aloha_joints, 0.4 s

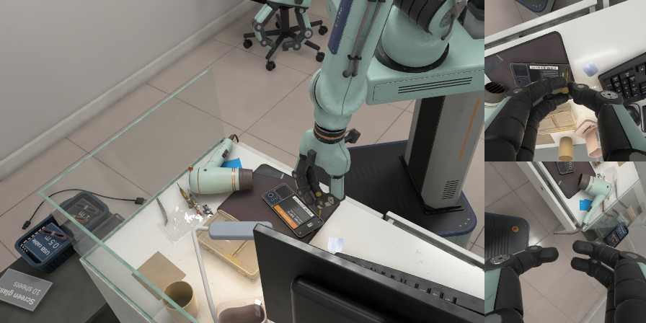R joints -72 31 -30 140 16 2 21, 378 79 225, 30 29 -91, 94 3 33, 20, tips 0 -22 158, 15 20 160, -15 20 160. L joints 29 18 -17 135 -43 8 -65, 354 492 102, 14 4 -99, -54 84 -4, 0, tips 0 12 177, 15 -7 173, -15 -4 174. Torso joints 535. Camera 476 1134 886, 3 -71 -71, -99 7 -11
[0.500, 0.321, -0.300, 2.362, -0.750, 0.148, -1.134, 0.00, 0.000, 0.012, 0.177, 0.015, -0.007, 0.173, -0.015, -0.004, 0.174, -1.260, 0.534, -0.530, 2.446, 0.287, 0.042, 0.370, 0.13, 0.000, -0.022, 0.158, 0.015, 0.020, 0.160, -0.015, 0.020, 0.160, 0.535]

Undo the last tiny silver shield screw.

[0.170, 0.385, -0.632, 2.373, -0.575, 0.095, -0.701, 0.00, 0.000, -0.002, 0.171, 0.015, 0.009, 0.164, -0.015, -0.004, 0.174, -1.259, 0.534, -0.530, 2.445, 0.287, 0.043, 0.370, 0.13, 0.000, -0.022, 0.158, 0.015, 0.021, 0.159, -0.015, 0.020, 0.160, 0.534]
